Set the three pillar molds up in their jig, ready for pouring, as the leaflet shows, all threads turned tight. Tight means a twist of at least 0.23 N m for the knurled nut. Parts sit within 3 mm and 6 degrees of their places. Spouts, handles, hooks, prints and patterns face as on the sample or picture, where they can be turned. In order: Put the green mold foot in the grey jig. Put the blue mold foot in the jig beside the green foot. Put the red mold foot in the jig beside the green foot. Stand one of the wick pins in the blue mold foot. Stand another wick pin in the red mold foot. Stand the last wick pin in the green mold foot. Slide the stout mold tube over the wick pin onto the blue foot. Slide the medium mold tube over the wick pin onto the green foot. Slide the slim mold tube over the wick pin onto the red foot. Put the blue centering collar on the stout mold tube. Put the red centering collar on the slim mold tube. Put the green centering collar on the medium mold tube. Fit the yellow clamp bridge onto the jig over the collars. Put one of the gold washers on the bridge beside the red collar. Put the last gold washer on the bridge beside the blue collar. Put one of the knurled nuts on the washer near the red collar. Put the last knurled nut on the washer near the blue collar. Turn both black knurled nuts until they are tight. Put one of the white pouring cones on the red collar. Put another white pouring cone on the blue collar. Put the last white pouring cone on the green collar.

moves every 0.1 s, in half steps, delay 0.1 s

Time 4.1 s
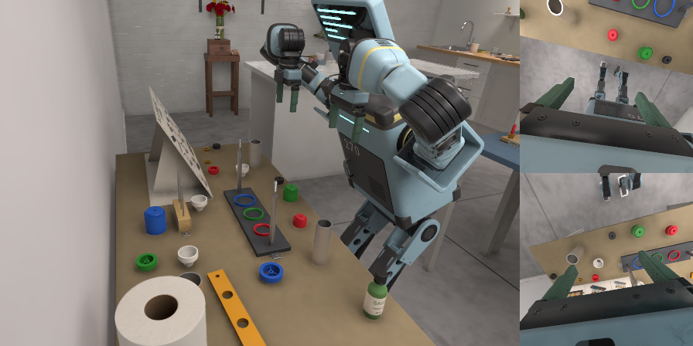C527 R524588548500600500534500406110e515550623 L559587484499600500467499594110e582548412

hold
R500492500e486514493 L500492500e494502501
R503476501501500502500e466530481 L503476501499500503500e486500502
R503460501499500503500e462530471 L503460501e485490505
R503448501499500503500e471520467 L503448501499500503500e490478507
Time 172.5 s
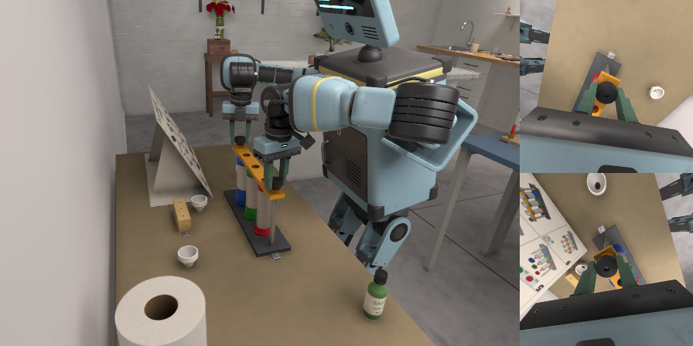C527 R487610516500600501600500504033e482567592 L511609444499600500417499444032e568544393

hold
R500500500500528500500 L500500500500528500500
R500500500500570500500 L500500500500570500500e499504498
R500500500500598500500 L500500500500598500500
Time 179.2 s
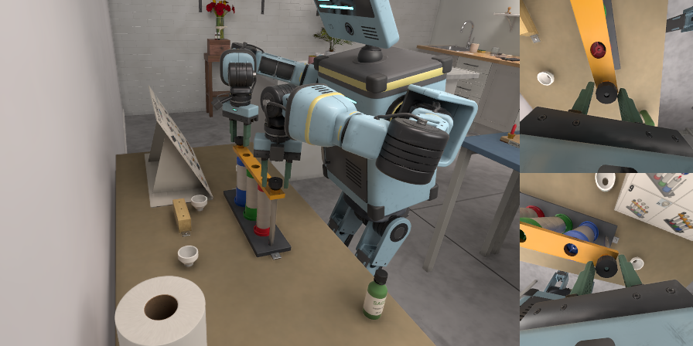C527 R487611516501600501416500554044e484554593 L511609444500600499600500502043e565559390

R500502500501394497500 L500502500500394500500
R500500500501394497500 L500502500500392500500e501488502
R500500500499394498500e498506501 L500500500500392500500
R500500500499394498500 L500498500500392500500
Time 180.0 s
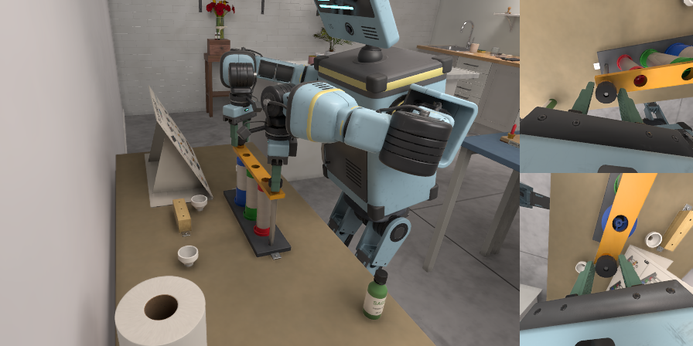C527 R487611516500600502448502414044e483559592 L511609444500600499494501600043e566556390

R500500500499394498500 L500498500500394500500
R500500500501394497500 L500500500500392500500
R500502500501394497500 L501502502500392500500e501488502
R500500500499394498500 L500500500500392500500
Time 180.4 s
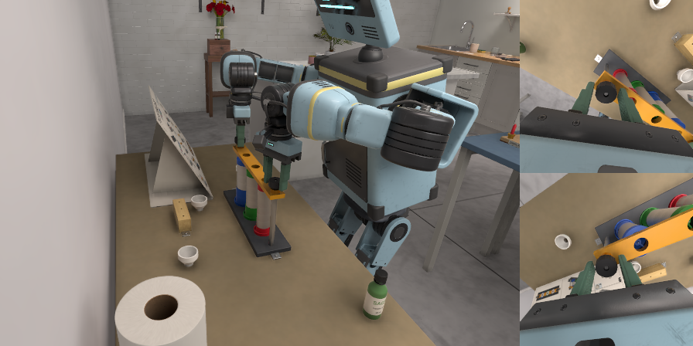C527 R487611516500600502525502403044e482561592 L511609444500600499423500564043e566554390

R498500501500394500500e501504502 L500500500500392500500
R500500500500398500500 L500500500500396500500
R502500499499416498500 L500498500500416500500
R500502500499436498500 L500502500500436500500
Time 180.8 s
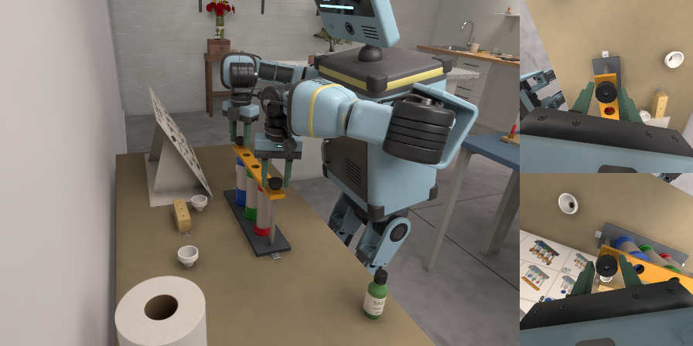C527 R487611516499600501586501449044e482563592 L511609444499600499401499490043e567551391

R498498501500444500500 L500500500500444500500e503488501
R500500500500450500500 L500500500500450500500e504464509
R502500499500470500500 L500500500500470500500e503462512
R500498500 L500496500500490500500
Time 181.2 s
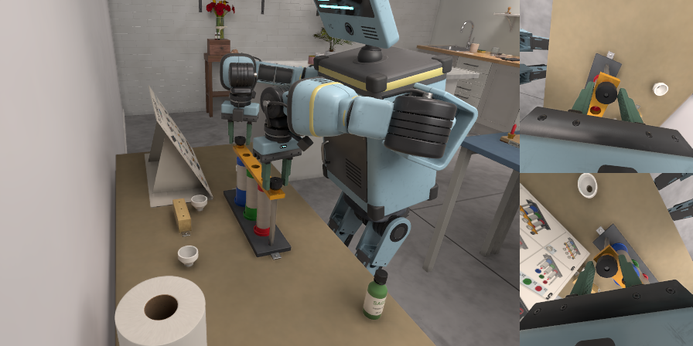C527 R487611516500600501600500491044e482565593 L511610444500600500415500448043e567548392

hold
L500502500500500500500
R500500500500500500500
L500500500
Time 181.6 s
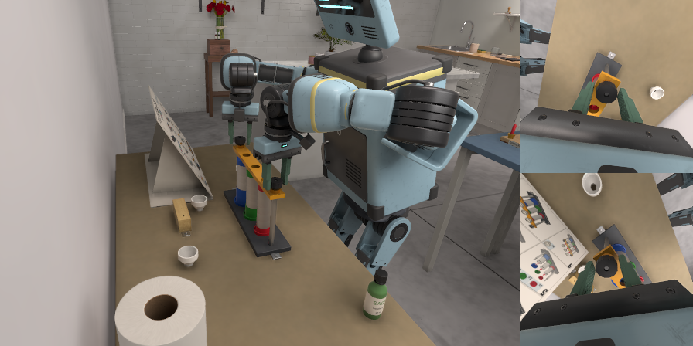C527 R487611516500600501600500496044e482565593 L511609444500600500417500444043e567545393

R500500500500500500480 L500500500500500500480
hold
R500500500
hold
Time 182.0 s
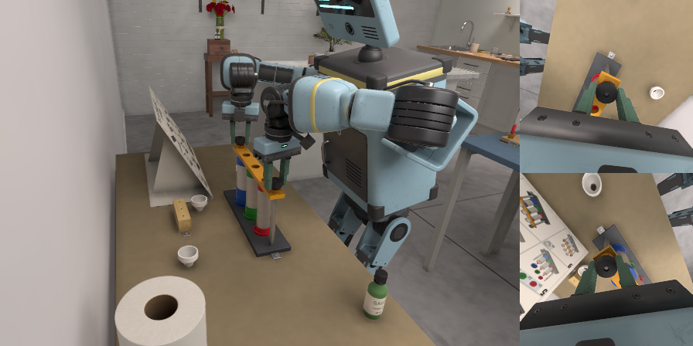C527 R487611516500600501600500496033e482565592 L511609444500600500417499444034e567545392

R500500500500508500500 L500500500500508500500
R500500500500546500500e500490500 L500500500500544500500
R500500500500588500500 L500500500500582500500
R500500500501606502500 L500500500500600500500e500510496
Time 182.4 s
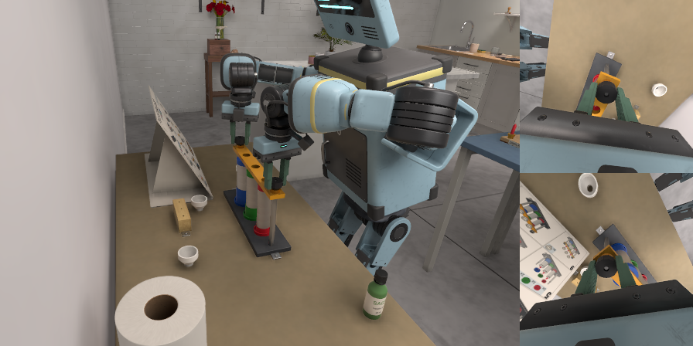C527 R487611516500600501596500473033e482563593 L511609444500600499407499464033e567547392

R500500500501610502500 L500500500500604500500
R500498500501610502500 L500500500502604499500
R499498498499610503500 L500500500502604499500e502510495
R499498498499610503500 L500500500503604501500
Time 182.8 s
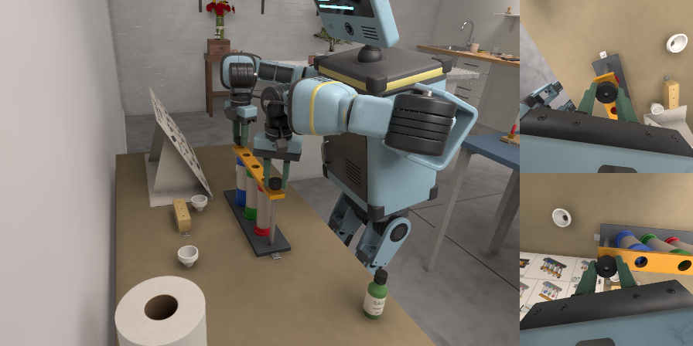C527 R487611516500600501554500416033e482562593 L512609444500600499405500530033e567549391

R500498500501610502500e503484501 L500498500503602501500
R500498500501610502500 L498498501503604501500
R500498500501612502500 L498498501501604502500e499508498
R500498500501610502500 L498498501503602501500
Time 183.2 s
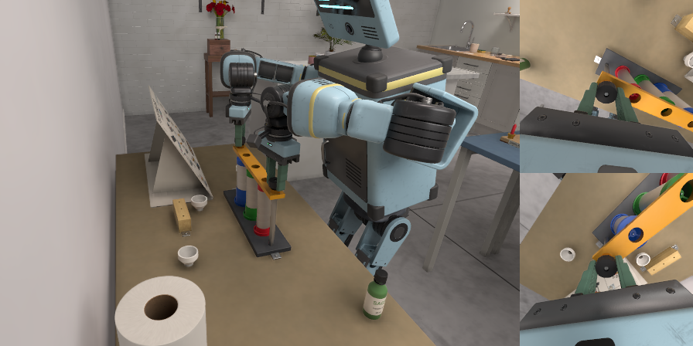C527 R487611516500600500474500403033e483560593 L512609444500600500454500589033e567551391

R499498498501610502500 L498498501503604501500
R499498498501612502500 L498498501503604501500e499508498
R499498498498610501500e503484501 L498498501503604501500
R500498500499598503500 L498498501503604501500
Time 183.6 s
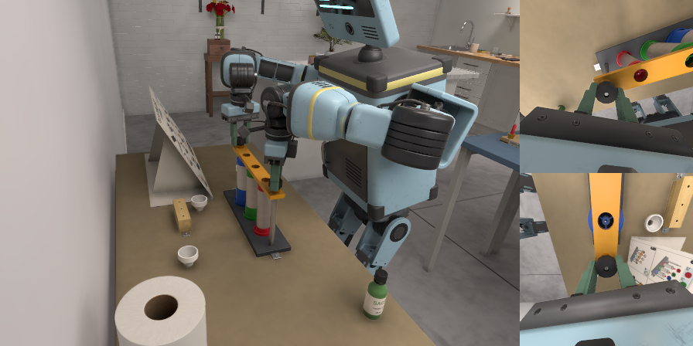C527 R487611516500600501411500454033e483558593 L512609444500600499529501596033e566553390

R500496500499586503500 L499498503502604499500
R499496498499580503500 L499498503502604499500e497508499
R499496498499578503500 L499498503502604499500
R499496498499580503500 L499498503502604499500
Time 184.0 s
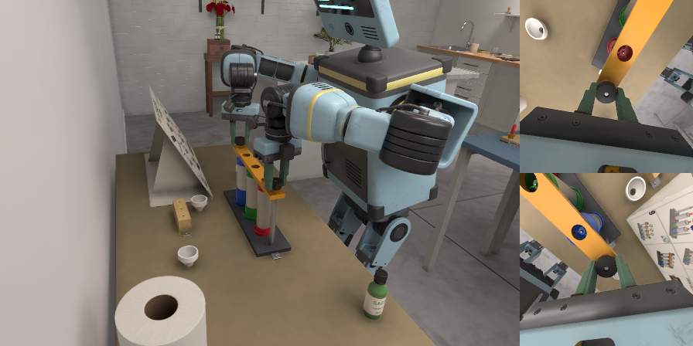C527 R487611516500600501402500520033e483556593 L512610444500600499588501548033e566555390

R499496498499580503500e504484500 L499498503502604499500e500506500
R499496498499580503500 L499498503502604499500
R499496498499574503500 L499498503502604499500
R499496498501546502500 L501498502502604499500e497508499
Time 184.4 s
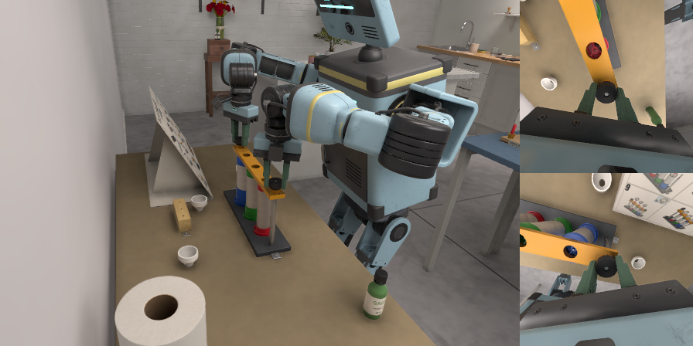C527 R487611516500600500431500572033e484554593 L511610444499600499596500472033e566557390

L501498502502604499500
L501498502501604497500
L501498502501604497500e496504502
L501498502502606499500
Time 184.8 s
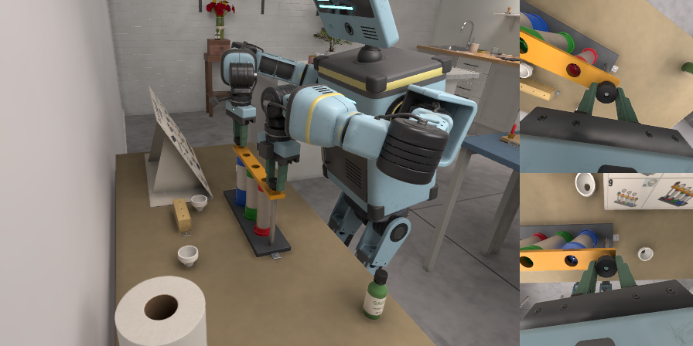C527 R487611516500600500447500585033e484554593 L511610444500600499549499413033e565560390

L501498502500606500500
L501498502500606500500e498504501
L500498500502602499500
L500498500502582499500
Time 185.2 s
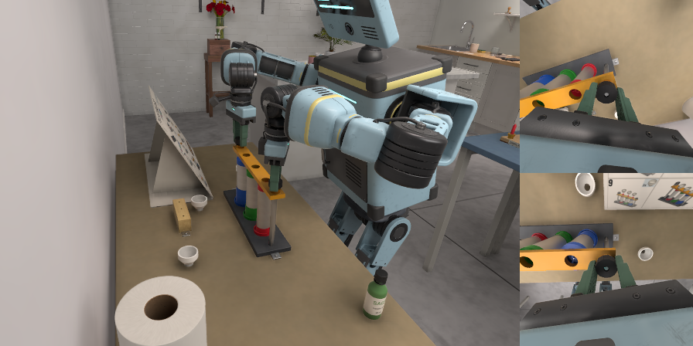C527 R487611516500600501447500585033e484554593 L511610444500600499473499404033e565561390

L500498500500562500500e497516499
L500498500500540500500e496526500
L500498500500520500500
hold
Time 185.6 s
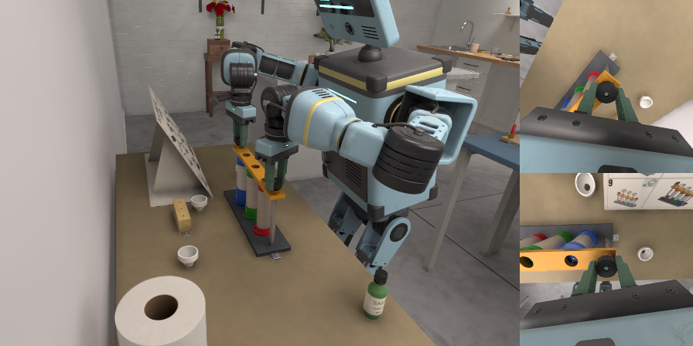C527 R487611516500600501447500585033e484554593 L511610444500600499432499426033e564565390

hold
R499496498501528502500 L501498497500502500510
R499498498501554502500 L502498499500494500500
R499498498501540502500 L502500499500460500500
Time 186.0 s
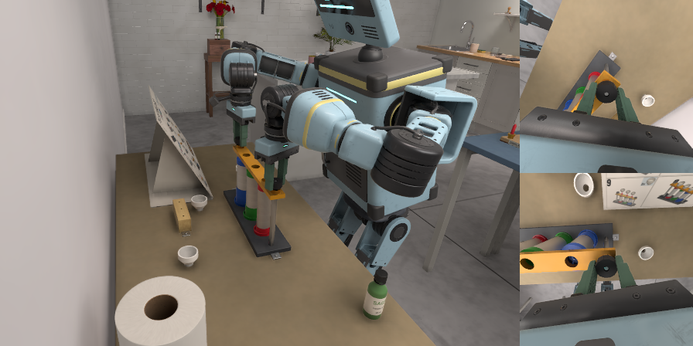C527 R487611516500600501454499589033e484553593 L511610444500600499430499428041e564565390

L500500500500424500500
L500500500500408500500
R499498498501502502500 L500500500500404500500
L499500498501404502500e502492499
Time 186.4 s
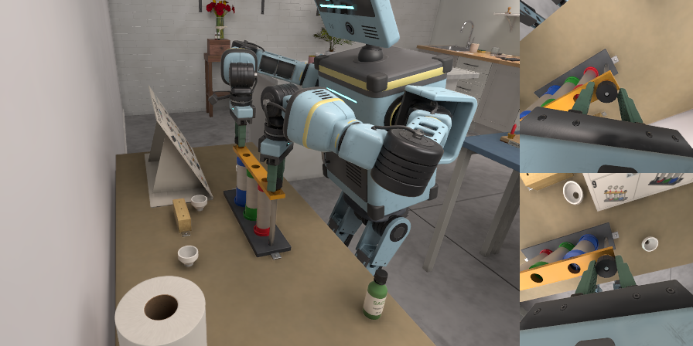C527 R487611516500600501470499595033e484553593 L511609444500600499471499404043e564565390

L499500498501404502500
L502500499500404500500
R500498500500500500500 L502500499500404500500e499492503
L499500498500404500500
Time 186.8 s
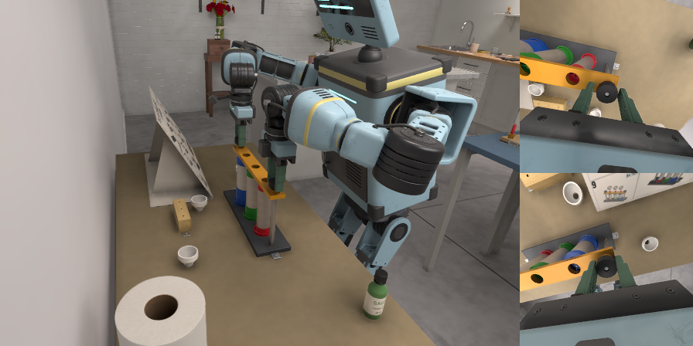C527 R487611516499600501470499596033e484553593 L511609444499600499542500409043e565564389

L499500498500402500500
L500502500500402500500e500492500
Re502492499 L500500500500402500500
L500498500500404500500
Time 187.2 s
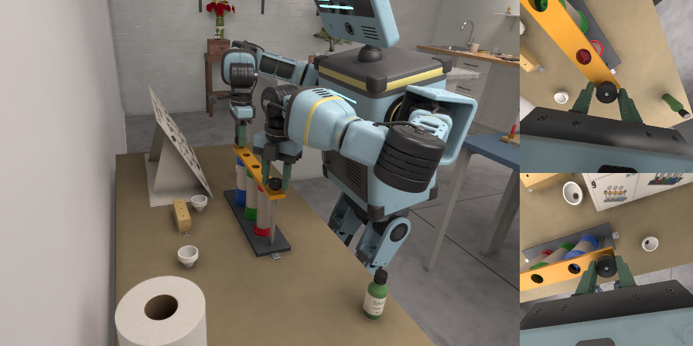C527 R487611516499600501470499596033e484553593 L511610444499600499595500469043e565562390

L500498500500404500500
L502502499500404500500
L502500499500410500500
L500500500500444500500e501490502
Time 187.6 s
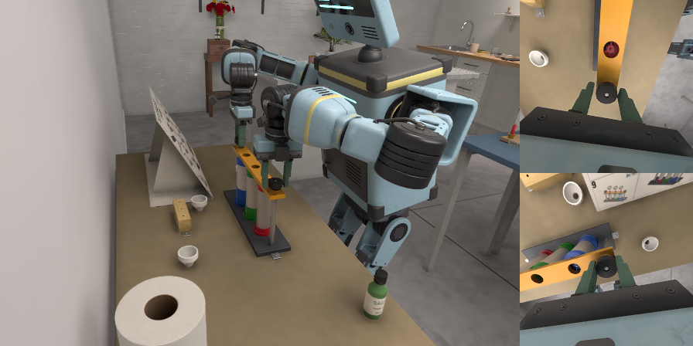C527 R487611516499600501470499596033e484552593 L511610444499600499595501531043e565561390

L500500500500480500500
hold
hold
L500500500
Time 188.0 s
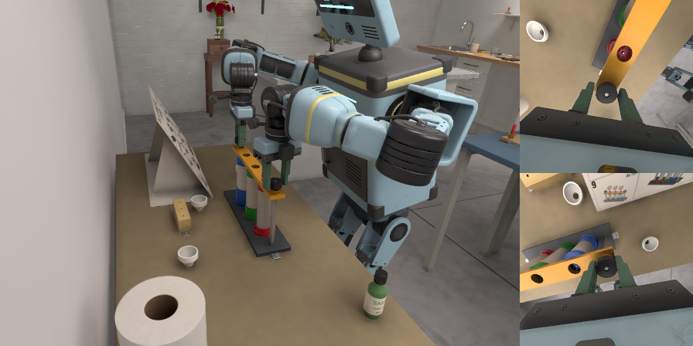C527 R487611516499600501470499596033e484552593 L511610444499600499584501554043e565560390

hold
R500496500
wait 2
R501496497500534500500 L500500500500500500480
R501496497500566500500 L500500500500504500500
R501496497501580502500 L500500500500528500500
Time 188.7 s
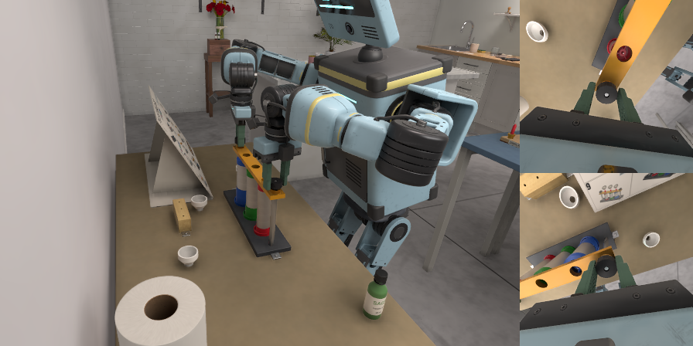C527 R487611516500600501493499600033e484551593 L511610444500600499585501553033e565560390

R501496497501582502500 L500500500500556500500
R501496497500582500500 L500500500500570500500
R501496497500582500500 L499500498500572500500
R501496497500582500500e505480497 L501500497500572500500
